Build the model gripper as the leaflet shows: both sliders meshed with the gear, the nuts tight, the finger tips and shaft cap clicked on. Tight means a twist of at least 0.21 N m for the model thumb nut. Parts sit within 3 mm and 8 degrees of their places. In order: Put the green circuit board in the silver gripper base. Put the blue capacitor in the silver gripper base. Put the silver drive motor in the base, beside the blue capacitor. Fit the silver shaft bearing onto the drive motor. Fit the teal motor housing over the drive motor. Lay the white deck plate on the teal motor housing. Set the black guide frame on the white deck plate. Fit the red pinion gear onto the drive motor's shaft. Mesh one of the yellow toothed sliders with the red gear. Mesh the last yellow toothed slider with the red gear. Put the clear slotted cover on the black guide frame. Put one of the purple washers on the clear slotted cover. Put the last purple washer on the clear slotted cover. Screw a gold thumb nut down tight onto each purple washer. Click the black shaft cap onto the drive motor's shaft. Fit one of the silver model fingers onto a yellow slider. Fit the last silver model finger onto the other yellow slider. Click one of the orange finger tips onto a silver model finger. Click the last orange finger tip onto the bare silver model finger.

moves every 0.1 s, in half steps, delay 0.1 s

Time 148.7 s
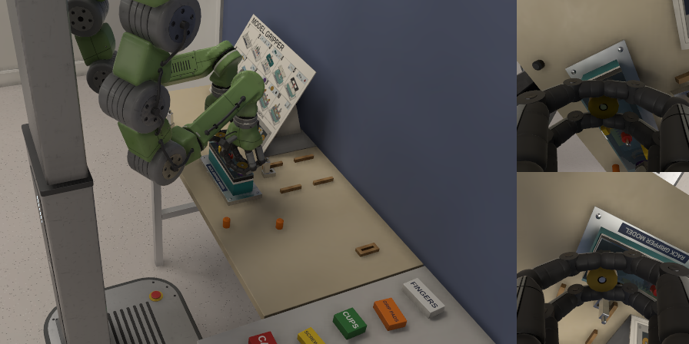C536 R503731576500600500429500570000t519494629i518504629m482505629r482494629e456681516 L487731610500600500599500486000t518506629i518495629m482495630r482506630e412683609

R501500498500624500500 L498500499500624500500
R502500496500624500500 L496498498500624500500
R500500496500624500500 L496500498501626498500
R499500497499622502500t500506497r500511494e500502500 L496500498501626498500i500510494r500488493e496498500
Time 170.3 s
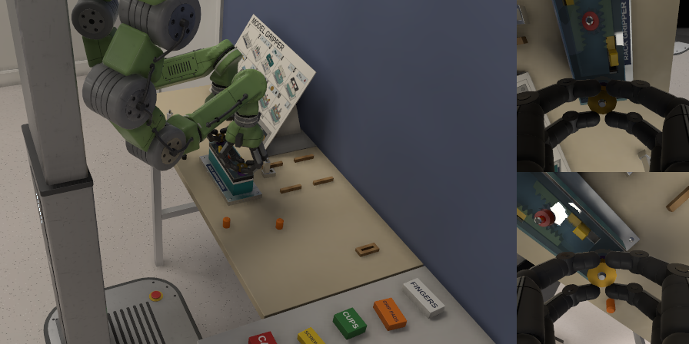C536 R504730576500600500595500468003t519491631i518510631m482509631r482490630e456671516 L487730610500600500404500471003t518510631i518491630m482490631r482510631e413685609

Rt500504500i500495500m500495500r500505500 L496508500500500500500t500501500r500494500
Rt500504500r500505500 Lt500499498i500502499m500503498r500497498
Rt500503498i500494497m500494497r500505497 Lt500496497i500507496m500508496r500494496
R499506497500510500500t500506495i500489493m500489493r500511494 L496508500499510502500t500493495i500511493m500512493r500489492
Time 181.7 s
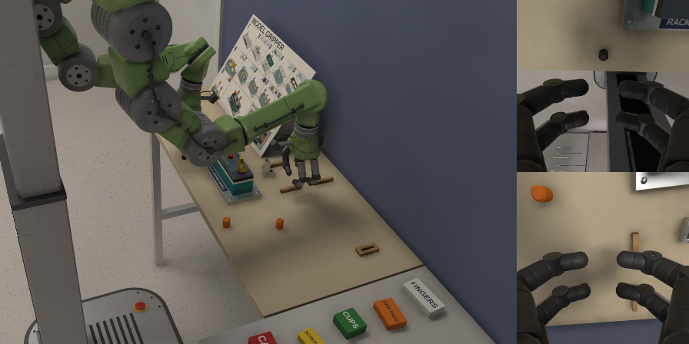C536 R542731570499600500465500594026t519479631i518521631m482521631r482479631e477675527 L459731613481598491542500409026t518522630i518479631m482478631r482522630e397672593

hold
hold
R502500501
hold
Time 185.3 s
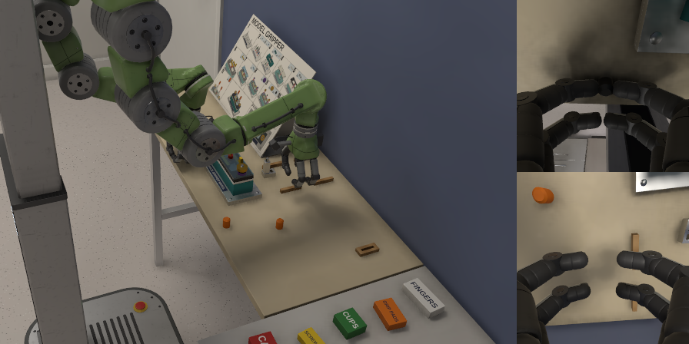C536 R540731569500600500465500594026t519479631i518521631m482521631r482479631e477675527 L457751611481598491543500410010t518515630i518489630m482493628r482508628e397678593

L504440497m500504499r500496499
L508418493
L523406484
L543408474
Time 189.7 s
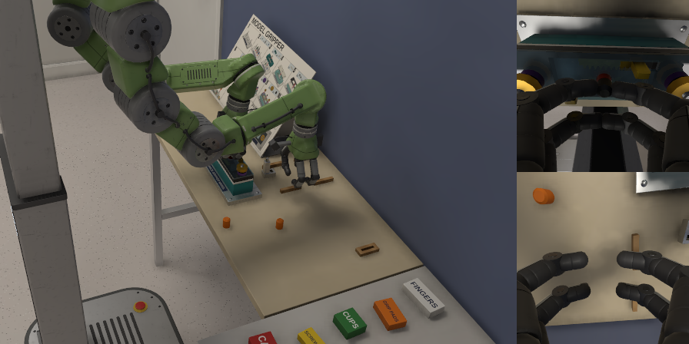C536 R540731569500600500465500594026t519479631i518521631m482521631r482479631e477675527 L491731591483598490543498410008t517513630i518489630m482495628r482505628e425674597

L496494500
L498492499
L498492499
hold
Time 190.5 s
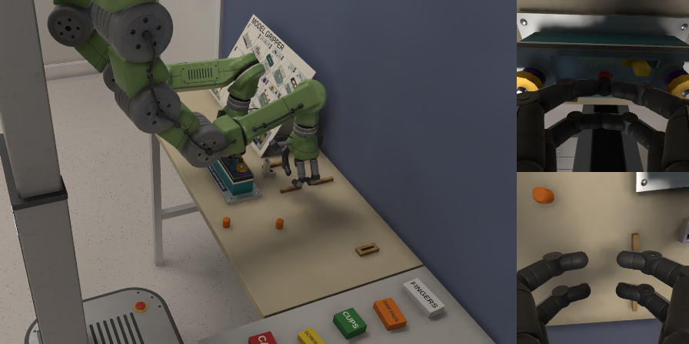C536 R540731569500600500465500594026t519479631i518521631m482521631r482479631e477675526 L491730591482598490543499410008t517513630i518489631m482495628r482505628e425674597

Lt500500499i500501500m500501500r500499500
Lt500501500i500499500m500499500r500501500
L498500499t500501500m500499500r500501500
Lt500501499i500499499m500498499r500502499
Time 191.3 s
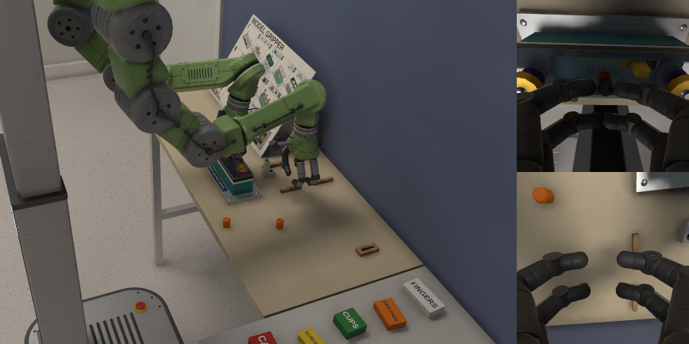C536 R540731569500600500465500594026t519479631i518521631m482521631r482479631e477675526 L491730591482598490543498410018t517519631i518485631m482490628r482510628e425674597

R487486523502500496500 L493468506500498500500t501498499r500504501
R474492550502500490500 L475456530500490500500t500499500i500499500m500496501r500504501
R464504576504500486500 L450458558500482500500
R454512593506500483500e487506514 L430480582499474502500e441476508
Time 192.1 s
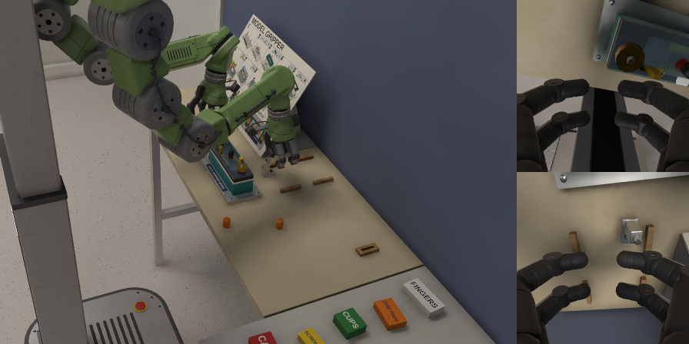C536 R530733594515599505464501593026t519479631i518521631m482521631r482479631e470677532 L474724613486598485564498423025t518521631i518479631m482479631r482521630e410669598

R485504526 L418528599504464502500
R493502510503500499500 L419526597504466502500
L420526595503468504500
L428522583503474504500
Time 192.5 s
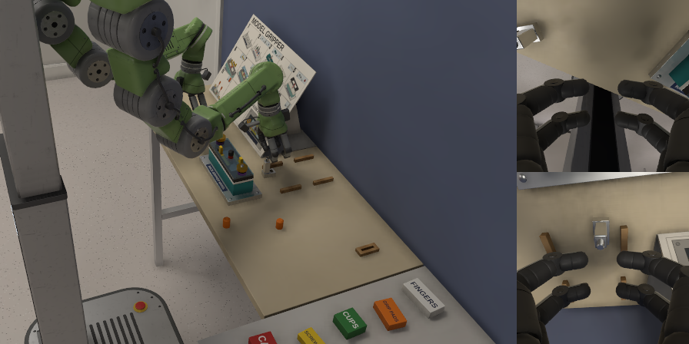C536 R527734601519598507464501593026t519479631i518521631m482521631r482479631e469676535 L458729633489598482581498442025t518521631i518479631m482479631r482521630e405670595

L441518569504482502500
L458512547504488502500
L473508529
L488502512502498501500
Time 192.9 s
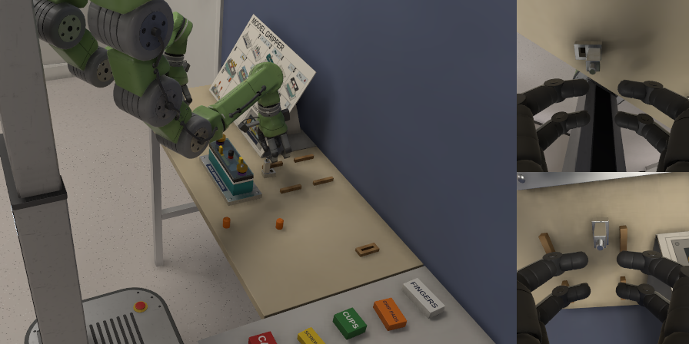C536 R527734601519598507464500593026t519479631i518521631m482521631r482479631e469676535 L445733648491598481589499455025t518521631i518479631m482479631r482521630e406671597

L495500502
hold
hold
hold
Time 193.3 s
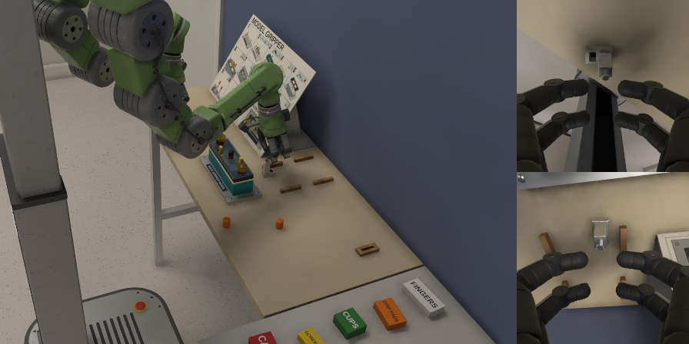C536 R527734601519598507464500593026t519479631i518521631m482521631r482479631e469676535 L444734650491598481590499456025t518521631i518479631m482479631r482521630e406671597

hold
R499498497
hold
R500498496 L500498496
hold
R499498497
hold
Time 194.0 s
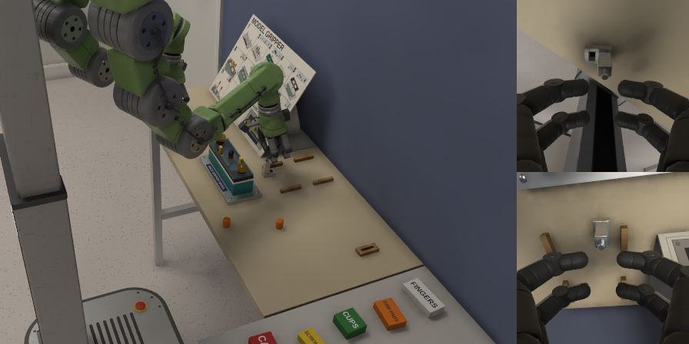C536 R527734601519598507464500593026t519479631i518521631m482521631r482479631e469676535 L444734649491598481590500456025t518521631i518479631m482479631r482521630e406671597

R497506496 L500506500500502500500
R496518494 L501518498500504500500
R496530494501498498500 L501532498500506500500
R497538496 L501540498
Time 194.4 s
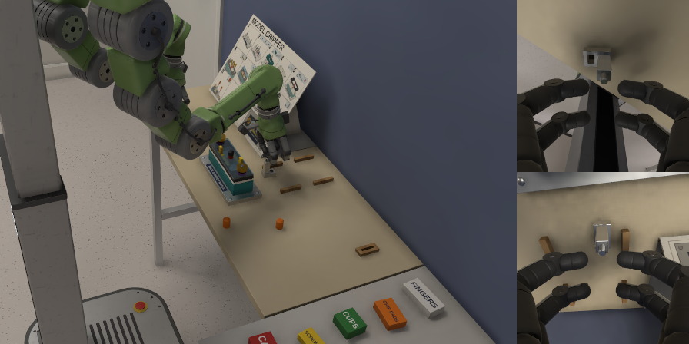C536 R526736600519598507464500593026t519479631i518521631m482521631r482479631e468677534 L444736649491598481589500454025t518521631i518479631m482479631r482521630e407672597

R497536496 L499536497
R499524497 L499524497
R499514497t500506500i500495500m500495500r500505500 L499512497t500493500i500505500m500505500r500495501
L498504499
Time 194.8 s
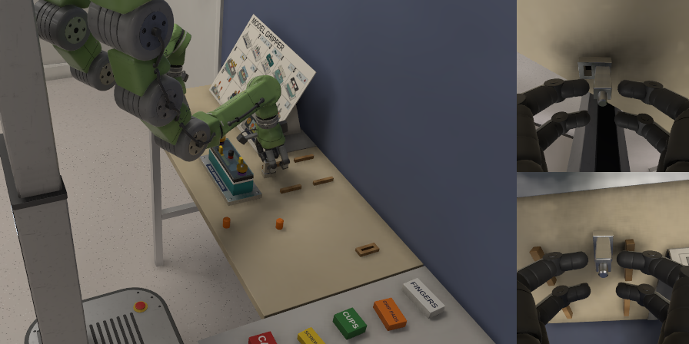C536 R526743600520598507463500593026t519479631i518521631m482521631r482479631e468678534 L444743649490598481588500453025t518521631i518479631m482479631r482521630e407674598

Rt500505500i500495500m500495500r500505500 L498502499i500505500m500505500r500495500
R499500497t500503500i500495500m500495500r500506500 Lt500497500i500505500m500505500r500494500
Ri500495500m500495500r500505500 Li500505500m500505500r500494500
Rt500502500i500495500m500495500r500505500 L499498497t500502499i500501499m500503499r500497499
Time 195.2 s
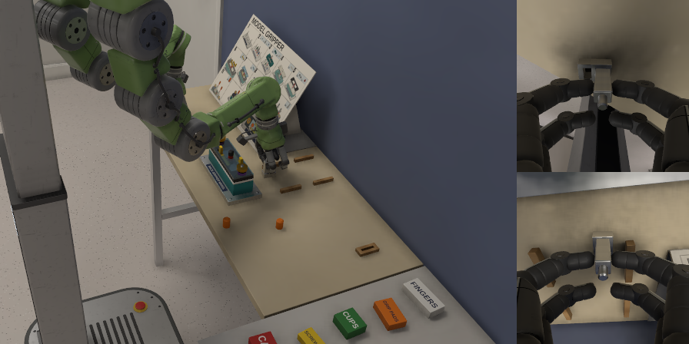C536 R526744600520598508463500593013t519486631i518515631m482514631r482486631e468678534 L444744650491598481588500453013t518514631i518485631m482486631r482514631e407674598

Rt500499499i500498499m500498499r500502499 Lt500499498i500505497m500504498r500497497
Rt500502497i500494496m500495496r500506496 Lt500495496i500509494m500507495r500493495
Rt500506496i500490493m500491494r500509494 Lt500492495i500512493m500510494r500491494
Rt500507496i500489493m500491494r500510494 Lt500493496i500510495m500507496
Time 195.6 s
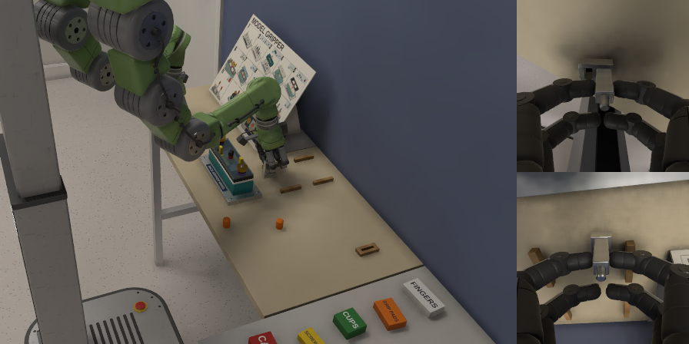C536 R526744600520598507463500593011t519486630i518512630m482509628r482491629e468678534 L444744650491598481588500453011t518515630i518487629m482492627r482507627e407674598

R498490499t500508496i500488494m500492496r500508496 Lt500491497i500512495m500506498r500494498
R498474499m500493498
R493448497500498500500t500508497 Lt500492496i500513494m500506497r500493497
R488416492500496500500
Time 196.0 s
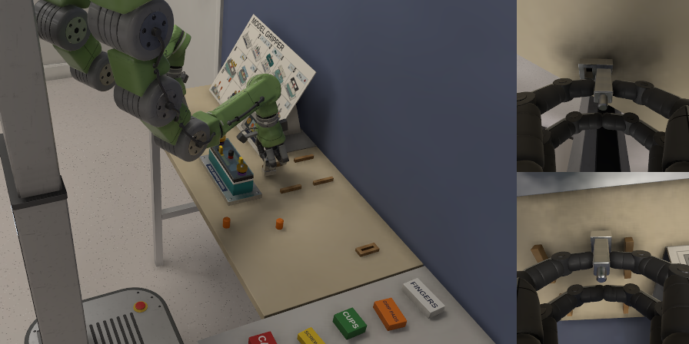C536 R526740600520598508463500593009t519487630i518512630m482506627r482494628e468678534 L444744650491598481588500453010t518513630i518487631m482494628r482506628e407674598

R468404483500494500500
R438412471500494500500
R422432463499494502500t499506497i500489494m500496498r500506497
R426448465499494502500i500490495r500505498 Lt500493496m500506497r500494497
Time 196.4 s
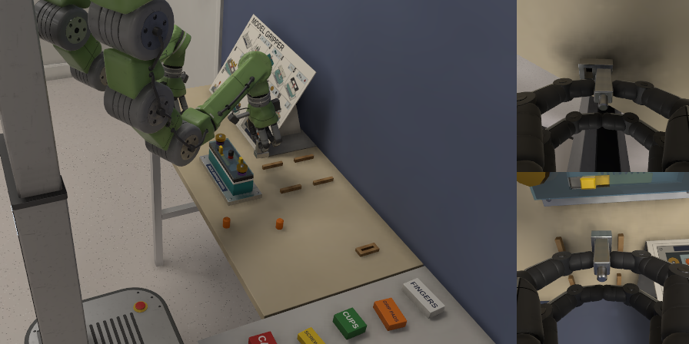C536 R517722596520598509460500591009t519487630i518512630m482505627r482494628e464678529 L444744650490598481588500453010t518513630i518487631m482494628r482506628e407674598

R442464473m500497498
R460478481497498501500t500505497
R478488490i500491495m500497498r500504497 Li500512493m500505497r500495497
Rr500503498 Li500512494
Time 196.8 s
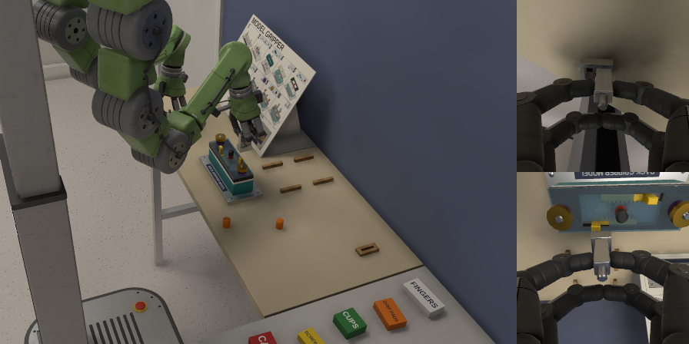C536 R507715591520598509457500590010t518487630i518512631m482506628r482494628e457679523 L444744649491598481588500453010t518513630i518487631m482494628r482506628e407674598

Rt500505498m500497499
hold
R497498496
hold
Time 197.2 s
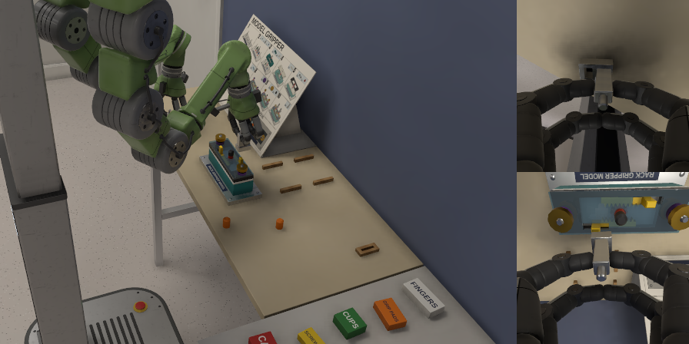C536 R506715591519598509457500590010t518487631i518512631m482506628r482494628e457679523 L444744650490598481588500453010t518513630i518487631m482494628r482506628e407674598

hold
R497500496
hold
hold
Ri499492496
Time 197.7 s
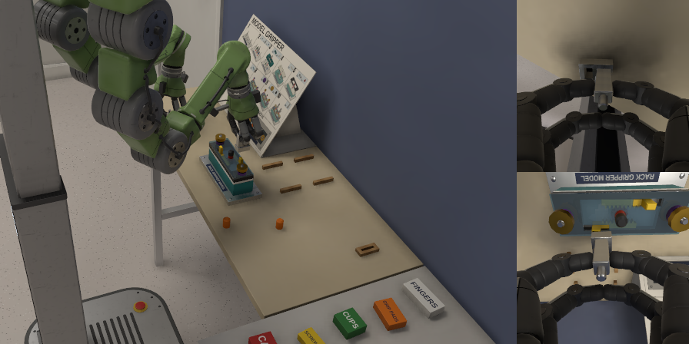C536 R506715591519598509457500590010t518487631i518512631m482506628r482494628e457679522 L444744650491598481588500453010t518513630i518487631m482494628r482506628e407674598

Ri499492496
Ri499492496
R494502490i499492496
R488508483500502500500
R487516481500504500500
R490518484500504500500
R494516490500504500500
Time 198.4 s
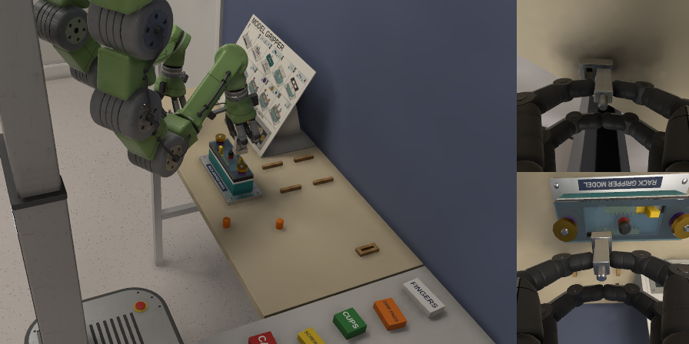C536 R504717589519598508458500591010t518487631i518512631m482506628r482494628e455680520 L444744650491598481588500453010t518513630i518487631m482494628r482506628e407674598

R498512495
R499508497
R499504497
R498504499
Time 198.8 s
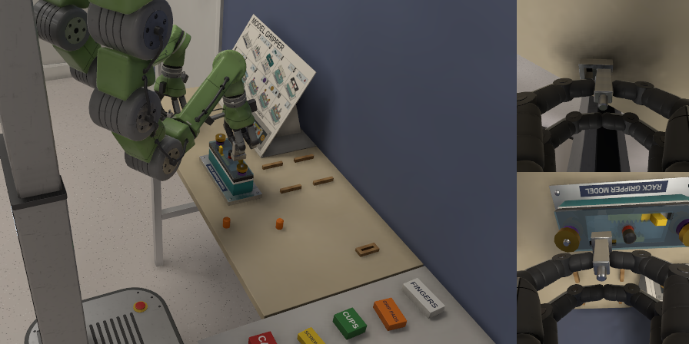C536 R504720587519598508460501592010t518487631i518512631m482506628r482494628e454680518 L444744650490598481588500453010t518513630i518487631m482494628r482506628e407674598

R498504499
R498506499
R499506497i499492496m500498499
R499504497i499492496
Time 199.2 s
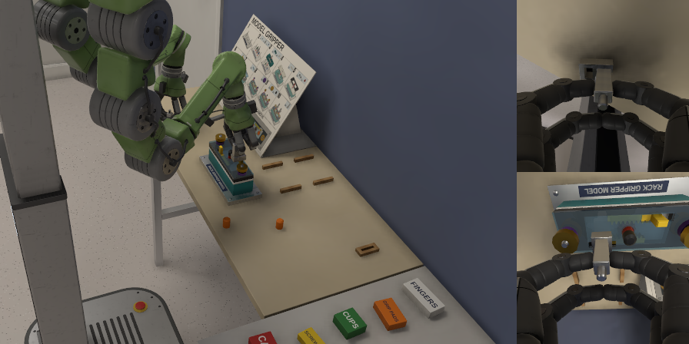C536 R503721588519598508460501592010t518487631i518512631m482506628r482494628e454681518 L444744650491598481588500453010t518513630i518487631m482494628r482506628e407674598

Ri499492496
Ri498492496
Ri498492496 Lt501494497i499512493
Ri498492496
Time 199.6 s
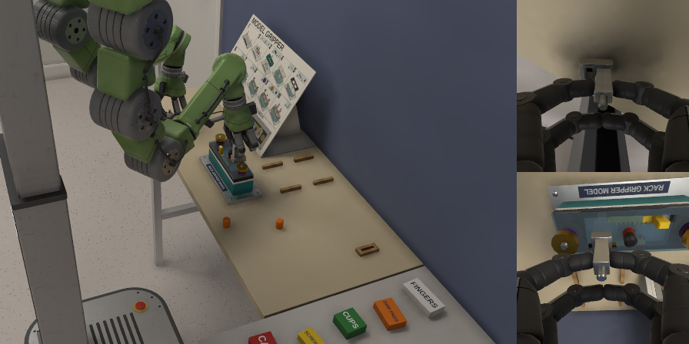C536 R503722587519598508460501592010t518487631i518512631m482507628r482494628e454681518 L444744650491598481588500453010t518513630i518487631m482494628r482506628e407674598

Ri498492496
Ri498492496
R501498498i498492496
Ri498492496
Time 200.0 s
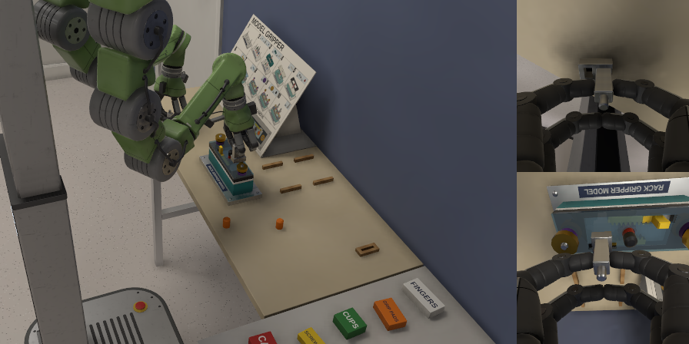C536 R503722587519598508460501592010t518487631i518512631m482507628r482494628e454681518 L444744650491598481588500453010t519514631i518487631m482494628r482506628e407674598

Ri498492496
Ri498492496
Ri498492496
Ri498492496
Ri498492496
Ri498492496
R499504497i498492496
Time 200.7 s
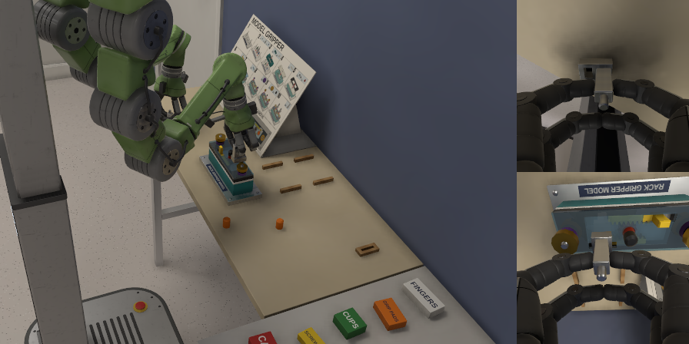C536 R504722588519598508460501592010t518487631i518512631m482507628r482494628e454681518 L444744650491598481588500453010t519514631i518487631m482494628r482506628e407674598

R499512497i498493496
R500514496t500502499i499497499m500499500r500501500
R500512496t500499500i500500501m500501500r500499500
Ri500501500 L503488495500498500500
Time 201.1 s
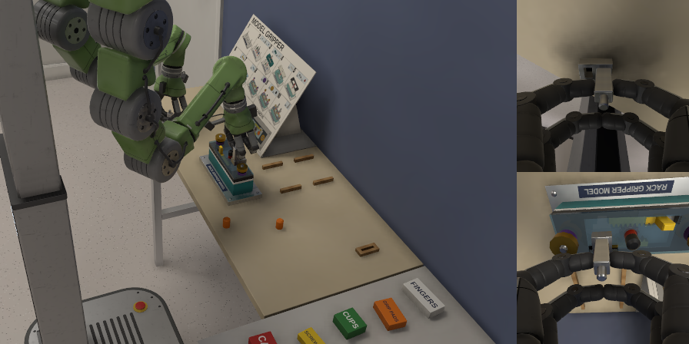C536 R504724587519598508460501592011t518487631i518513631m482507629r482494629e454681518 L444744650491598481588500453010t519514631i518487631m482494628r482506628e407674598

Rt500498500i500501500m500502500r500498500 L508474488500496500500
Rt500498500i500502499m500502500r500498500 L524460467500486500500
Rt500496499i500504499m500504500r500496500 L548450441500476500500
Rt500495499i500505499m500509501r500491501 L566446421500466500500
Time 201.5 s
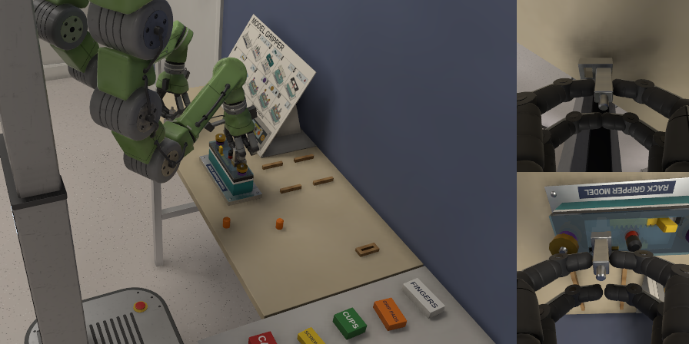C536 R504725587519598508460501592015t518484631i518514631m482509628r482491629e454681517 L448738645492598481591500459010t519514631i518487631m482494628r482506628e406673597

Rt500498500i500504500r500491502 L575446411500460500500
R499488497m500506501 L579448407500454500500
R499470497m500503501r500496501 L579448407498450499500
R484450488499500502500m500502501 L577450406496448498500
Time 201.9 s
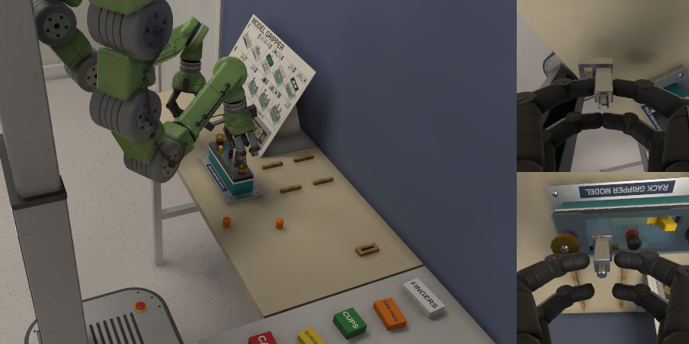C536 R504723587519598508460501592022t518481631i518519631m482517630r482483630e454681518 L464727627497598481599501488010t519514631i518487631m482494628r482506628e403673595

R466436473498500504500r500499500 L577450406496448498500
R454460443497498507500t500496500i500505500m500505501r500495500 L578450404498452499500
R453506412495498511500m500505500 L577450406498454499500
R475538389493498514500m500504500 L572462412498462499500
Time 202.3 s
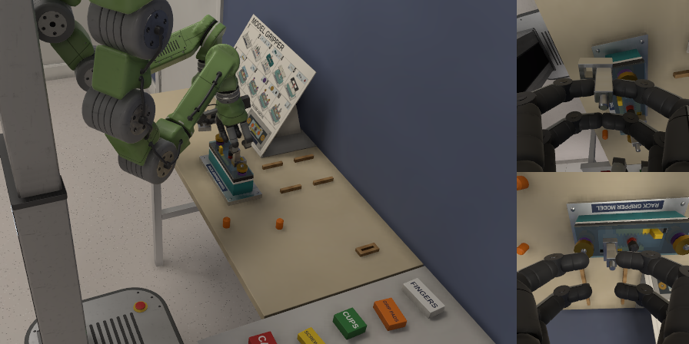C536 R497715579516598507459500591027t518479631i518521631m482521631r482479631e452680514 L481717608504598481597500523010t519514631i518487631m482494628r482506628e406675597

R501548381493498514500 L563478423498470499500
R519558385493498514500 L544498448498480499500
R522568393494498513500 L524512472496488498500
R519574418493498510500 L510512489
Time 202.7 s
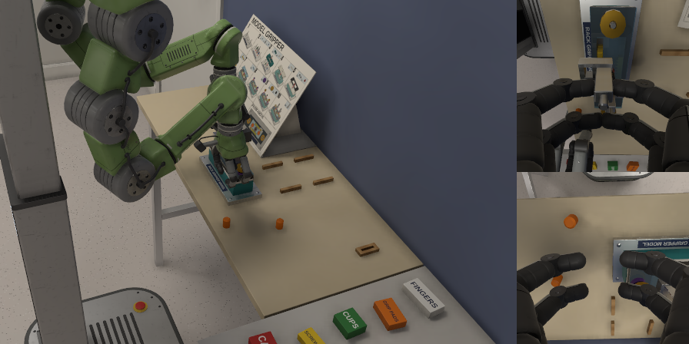C536 R498725555505600503458499591031t518477631i518524631m482523631r482477631e442680501 L492714594508598482591501542010t519514631i518487631m482494628r482506628e414676598

R510576447494498508500 L501504498499498497500
R504564473 L497500501
R502544487497500501500 Li501512493
R500522496 Li501512493
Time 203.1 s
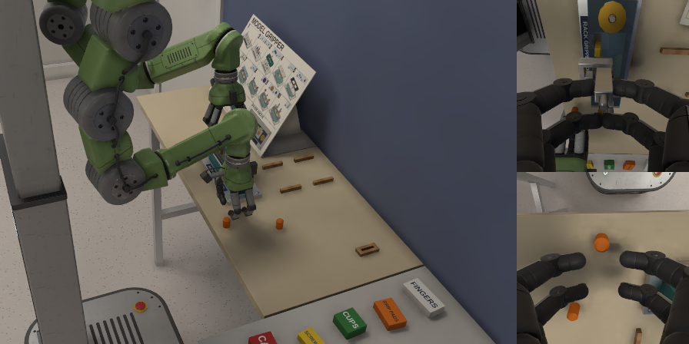C536 R500740545500600500457500590031t518477631i518524631m482523631r482477631e437681499 L493715594509598481590500543010t519514631i518487631m482494628r482506628e414677597

Li501512493
Li501512493
Li502512493
Li502512493
Li502512493
Li502512493
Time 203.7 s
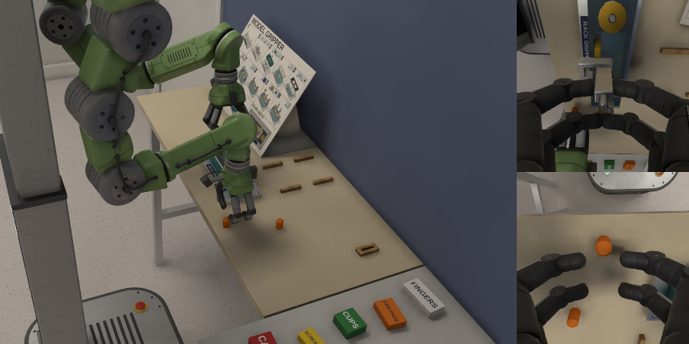C536 R500742545500600500457500590031t518477631i518524631m482523631r482477631e437682499 L493715594509598481590500543010t519514631i518487631m482494628r482506628e414677597

R499500502 L497500501i502512493
Li502512493
Li502512493
L497498501i502512493
Li502512493
R496502498 L497500501i502512493
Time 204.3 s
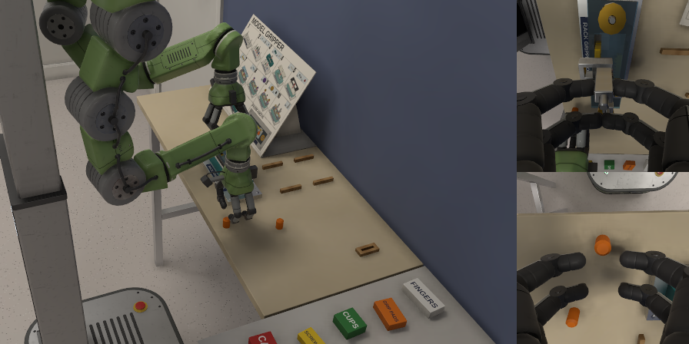C536 R500742545500600500457500590031t518477631i518524631m482523631r482477631e438682500 L493715594509598481590500543010t519514631i518487631m482494628r482506628e414677597

R496512498 L502506505498502499500i502512493
R498522499 L504512511496504498500i502512493
R500528500 L504516511496506498500i502512493
R500528500 L503516508496506498500i502512493
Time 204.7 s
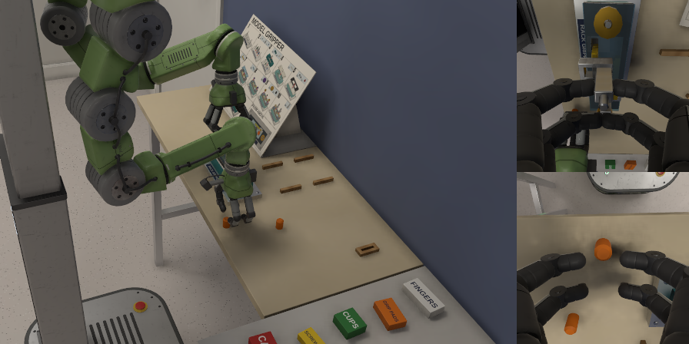C536 R500745545500600500457500590031t518477631i518524631m482523631r482477631e437682499 L494717595509597479591500541010t519514631i518487631m482494628r482506628e415678598

R498522499 L500514504i502512493
R496514498t500506500i500496500m500496500r500504500 L497510501i502512493
R498506499t500507500i500495500m500495500r500505500 L496506498i502512493
Ri500495500m500495500r500505500 L498504499i503512493
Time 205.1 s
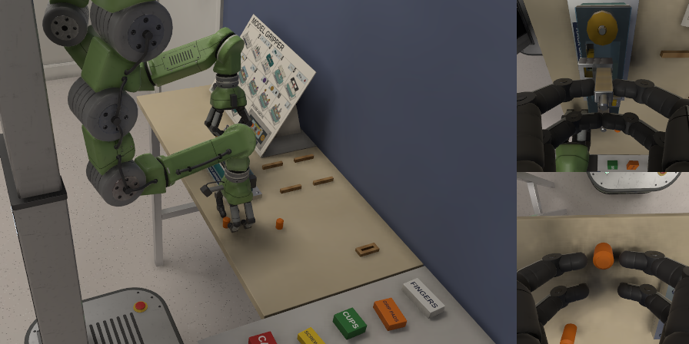C536 R500749545500600500457500590026t518480631i518522631m482522631r482478631e438682500 L494720596509597478592501539010t519514631i518487631m482494628r482506628e415678598

Ri500495500m500495500r500505500 L498504499i503512493
R498500499i500495500m500495500r500505500 L498506499i503512493
Rt500502500i500495500m500495500r500505500 L498506499i503512493
Rt500498500i500500499m500495500r500505500 L498506499i503512493
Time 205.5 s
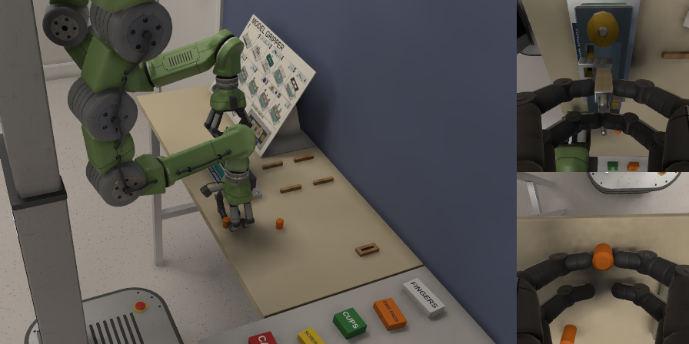C536 R500750545500600500457500590017t518484631i518517631m482516631r482484631e438682500 L494721596509597478592501539010t519514631i518487631m482494628r482506628e414679598

Rt500499500i500499500m500498500r500502500 Li503512493
Rt500503498i500494497m500496497r500504497 Li503512493
Rt500507496i500489495m500492495r500508495 Lt499493497i503512493
Rt500508495i500487493m500490494r500510494 Li503512493
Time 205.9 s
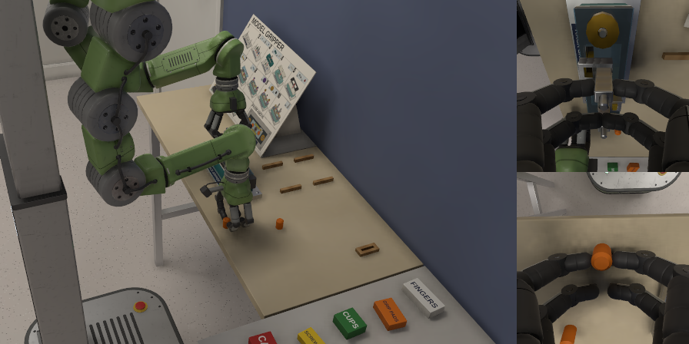C536 R500750545500600500457500590016t518484630i518515630m482511629r482489629e437682500 L494722596509597478592500539010t519514631i518487631m482494628r482506628e414679598

Rm500493496r500507496 Li503512493
Rt501509497i500487494m500494498r500506498 Li503512493
Lt500494496i503512493
Lt500494497i503512494m500504498r500496498
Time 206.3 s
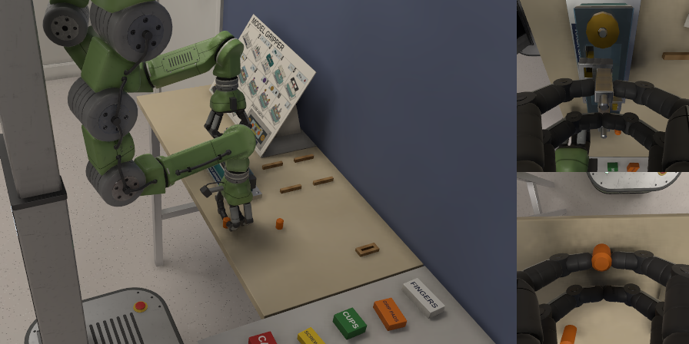C536 R500750545500600500457500590013t518485630i518514630m482506627r482494627e437682500 L494722596509597478592500539010t518514631i518487631m482494628r482506628e414679598

Rt500508496i500486493 L498502499i503512494
L498508499i503512493
L498514499t500496498i502508496m500503499r500497499
L498512499t500499499i500502499m500501499r500499499
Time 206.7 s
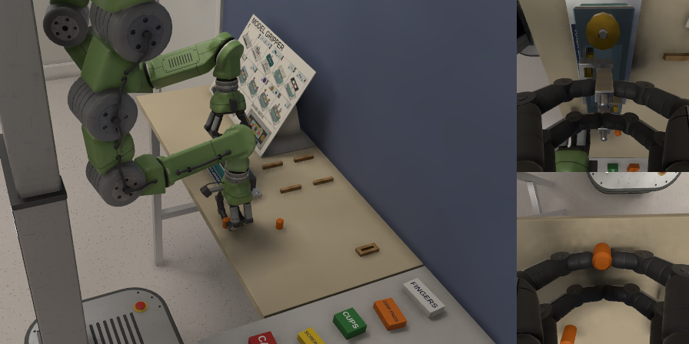C536 R500750545500600500457500590013t519486630i518514631m482506628r482494628e437682500 L494724596509597478592501539010t518514631i518487631m482494628r482506628e414679598

R497494501 L498508499t500501500i500499500m500499500r500501500
R497478501 Lt500501500i500498500m500498500r500502500
R497456501 Lt500502500i500498500m500498500r500502500
R500422504 Lt500502500i500498500m500497500r500503500
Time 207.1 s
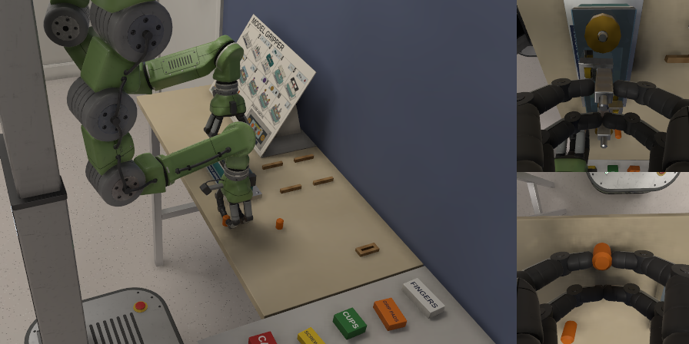C536 R500747545500600500457500590013t519486630i518514631m482506628r482494628e437682499 L494725596509597478592501539014t518516631i518485631m482492628r482508628e414679598

R499394513 Lt500505500i500495500m500492501r500509501
R498380528 Lt500503499m500491501r500509501
R496388551 L497494501i500498500m500493502r500507502
R494416583 L499482502r500504501
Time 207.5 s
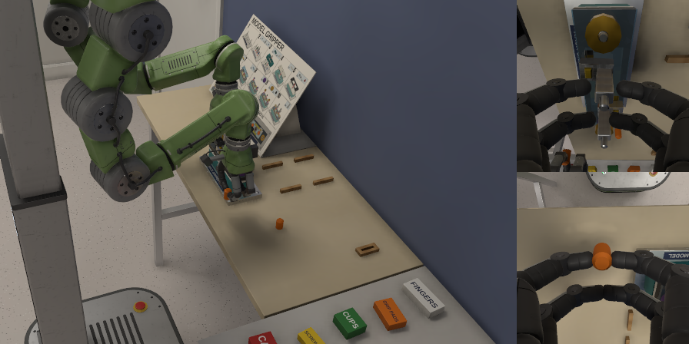C536 R499725549501600500457500590013t519486630i518514631m482506628r482494628e440680501 L494725596509597478592501539023t518520631i518481631m482484629r482516629e414679598

R493446609e561474558 L496470509t500499500m500498501r500502501e504500502
R492468625 L484460530504500502500
R490480630 L469460556507500503500
R487486631 L454474580511500505500
